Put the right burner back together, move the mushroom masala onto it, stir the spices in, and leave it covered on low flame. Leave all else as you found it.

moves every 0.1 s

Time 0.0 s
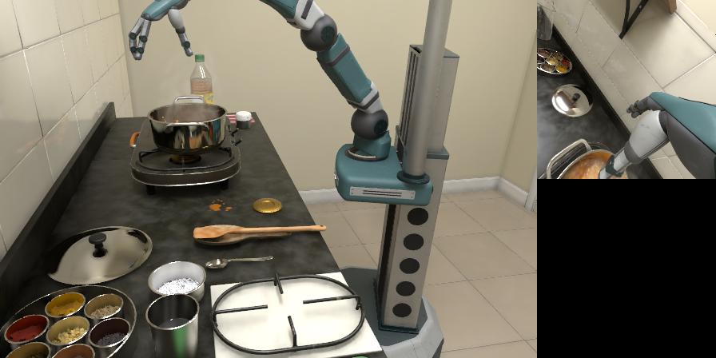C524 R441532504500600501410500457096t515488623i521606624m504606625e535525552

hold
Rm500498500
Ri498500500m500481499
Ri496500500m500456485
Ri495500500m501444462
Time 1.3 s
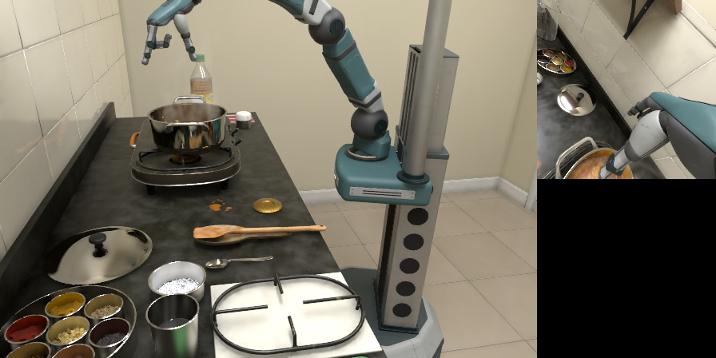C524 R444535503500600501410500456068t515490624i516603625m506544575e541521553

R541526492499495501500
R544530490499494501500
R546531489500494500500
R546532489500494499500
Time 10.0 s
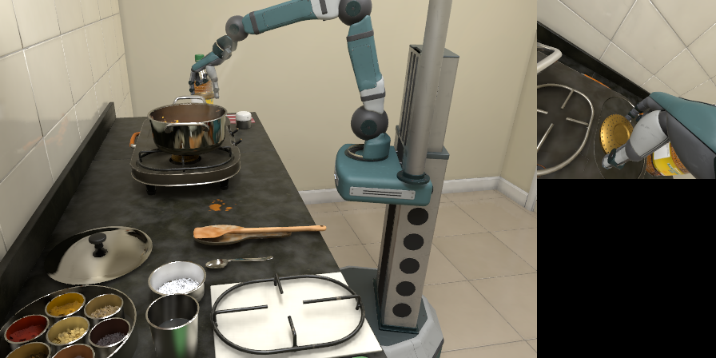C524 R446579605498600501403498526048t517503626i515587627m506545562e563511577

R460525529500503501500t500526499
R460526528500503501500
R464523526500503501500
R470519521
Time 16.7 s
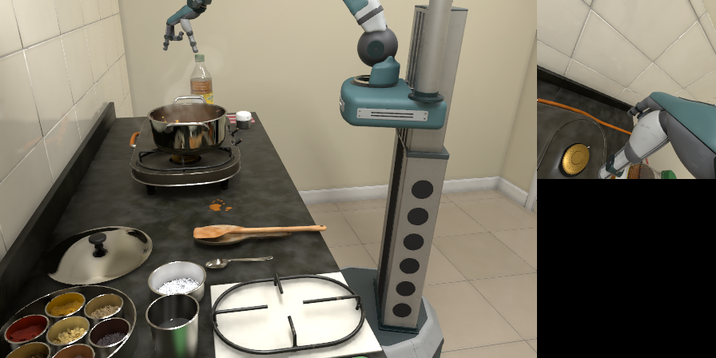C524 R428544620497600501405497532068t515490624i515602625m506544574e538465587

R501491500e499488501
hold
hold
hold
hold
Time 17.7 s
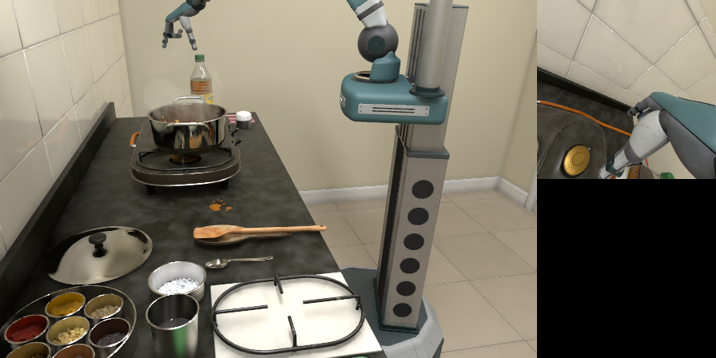C524 R427542618497600501405497530068t515490624i515602625m506544574e537462586

B501500526
B501500532
B501500537
R500499499 B502500543
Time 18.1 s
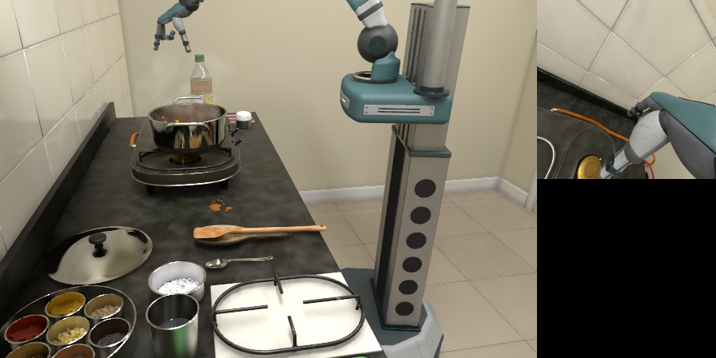C524 R424542605497600501403497523068t515490624i515602625m506544574e536462581

B502500549
B502500554
B502500559
B503500563
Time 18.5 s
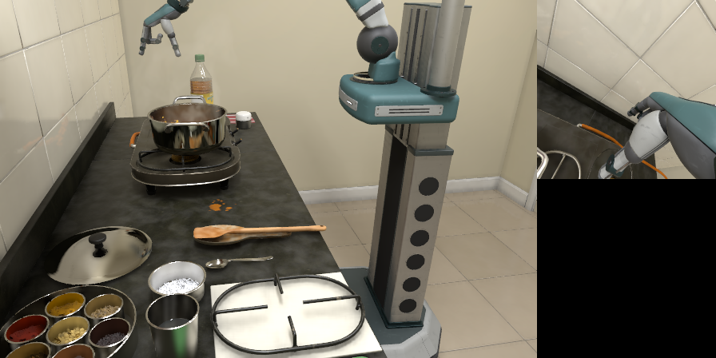C524 R420542581497600500400497509068t515490624i515602625m506544574e534462572

R500500499 B503500568
B503500572
B503500577
B503500580
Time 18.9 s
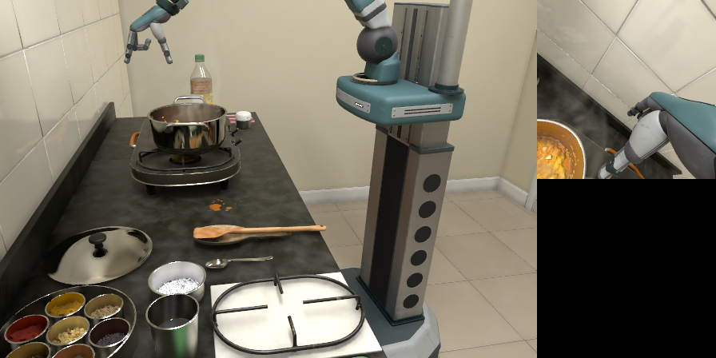C524 R421542541497600500401497487068t515490624i515602625m506544574e533462560

B503500583
B503500585
B503500587
B503500588
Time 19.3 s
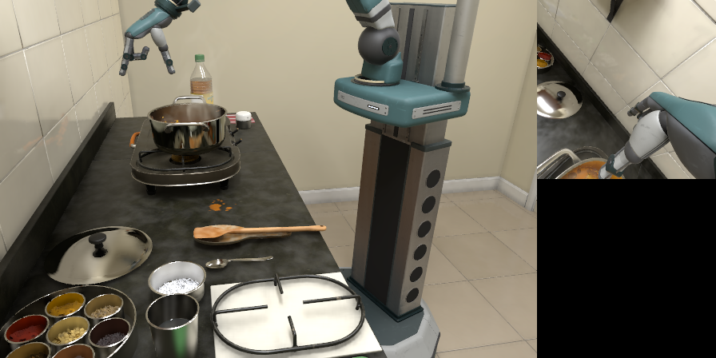C524 R431542500497600499407497464068t515490624i515602625m506544574e536462545

B504500590
B504500591
R501500499 B504500592
B503500592
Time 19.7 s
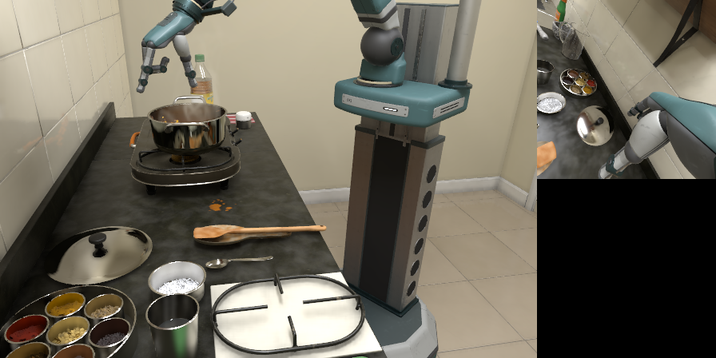C524 R453542461498600498419497441068t515490624i515602625m506544574e543462531

R501499500500500500500 B503500592
B503500591
B504500589
B504500587
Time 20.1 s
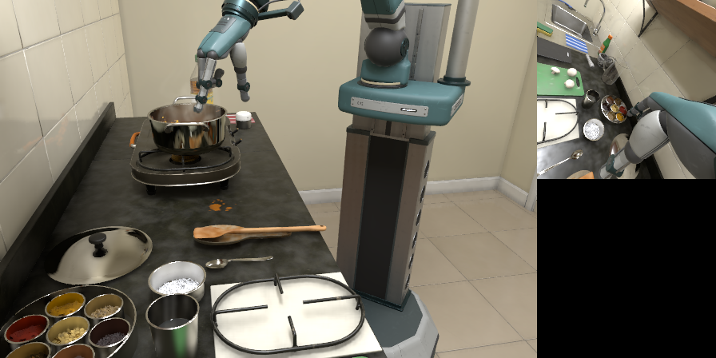C524 R485542428498600498437497422068t515490624i515602625m506544574e554462519

B504500584
R500500500 B503500582
B503500579
B503500575
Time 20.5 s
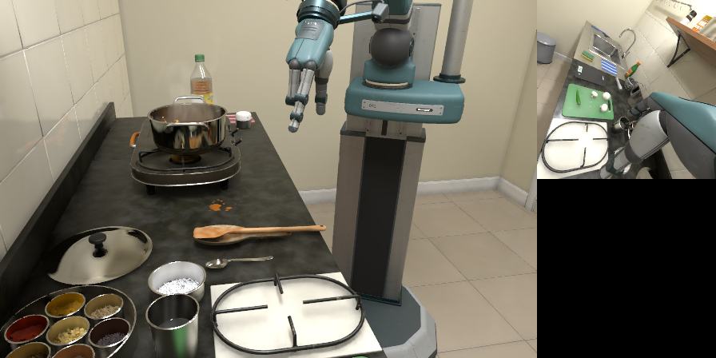C524 R520542406499600498457497410068t515490624i515602625m506544574e565462511

B503500571
R500500500 B503500567
B502500563
B502500557
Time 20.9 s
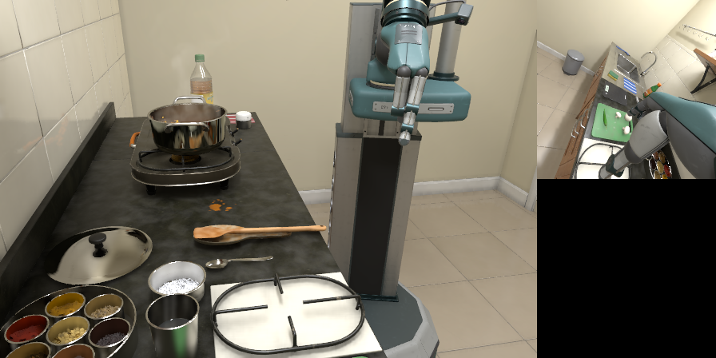C524 R548542396499600497473497404068t515490624i515602625m506544574e577462506

B502500552
R499500500 B502500546
B502500541
B502500535
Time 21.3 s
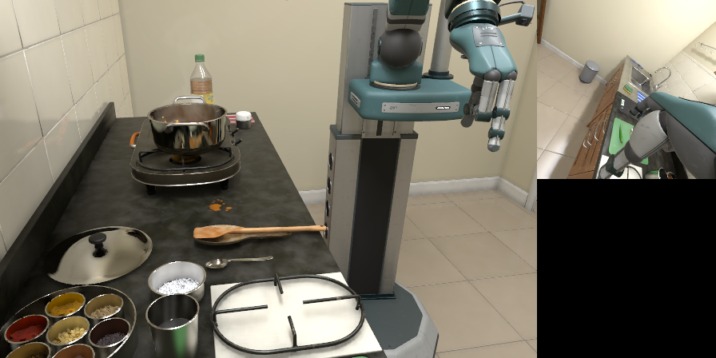C524 R573542391499600497487497401068t515490624i515602625m506544574e585462504

B501500529
R500500500 B501500523
B501500516
R498499500 B501500510
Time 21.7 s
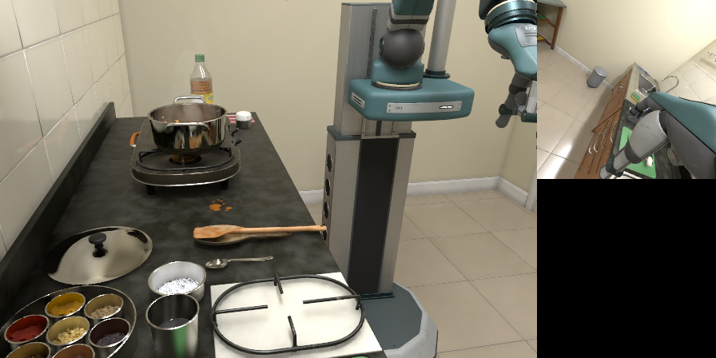C524 R587542389500600497495497400068t515490624i515602625m506544574e589462503

hold
hold
hold
hold
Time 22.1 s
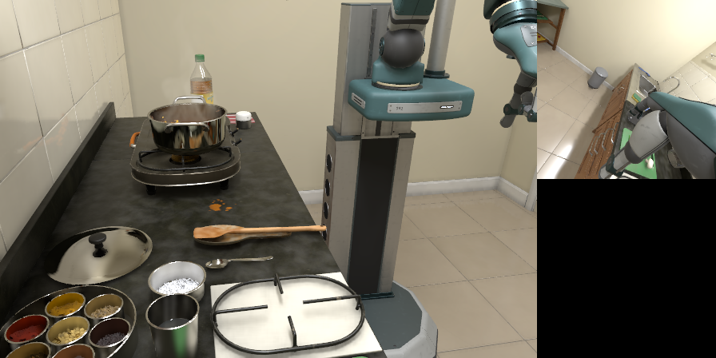C524 R588542389500600497496497400068t515490624i515602625m506544574e589462503

R495505500501505497500t500509500i500494500
R490511501503510494500t500514500i500489500
R484516502505516490500t500513498i500489499
R482519503505519488500t500510494i500489492
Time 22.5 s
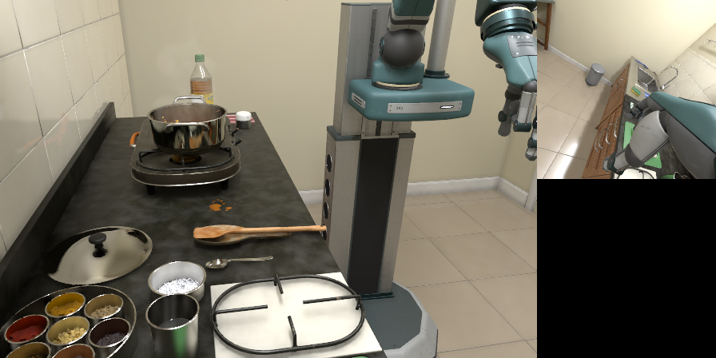C524 R585545390507600501483502401050t516503624i516591625m506544574e588463502

R480522503505521488500t500511487i500487483
R479523504505522488500t500511485i500489484
R478523503506523488500t501511487i501491489
R479523504506523488500t501512493i501491497
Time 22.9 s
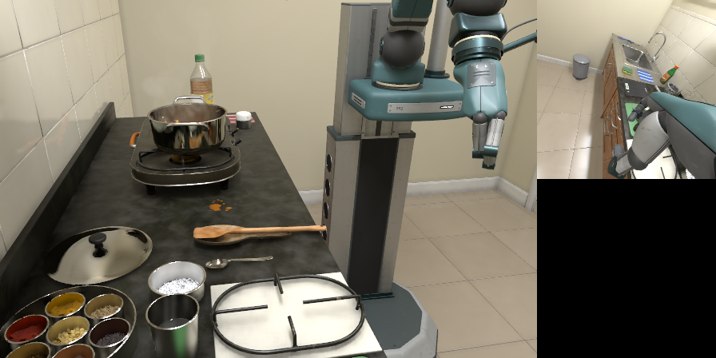C524 R577555391525597503455514412029t516516609i516577608m506544574e585466498

R479523504505523489500t501508497i501493499
R478523505505524489500t500504499
R478523504505524489500i500496500
R479523504505524490500
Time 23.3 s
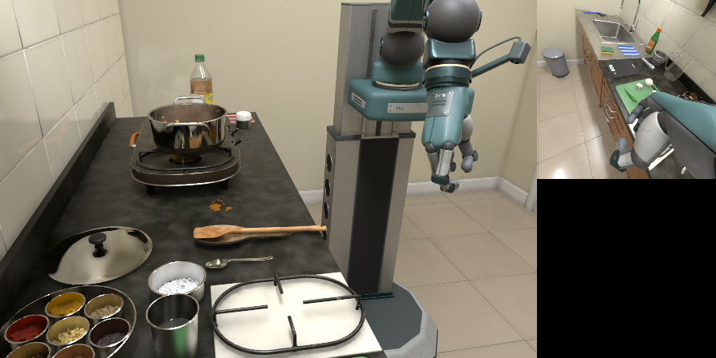C524 R570564393541591498432529433018t517523606i517570608m506544574e581470494

R479523505505524490500i500498500
R479523505505524491500i500499499
R478523505505524491500t501504499i501495498m500500498
R479524505504524491500t500501500i500499500m500499500
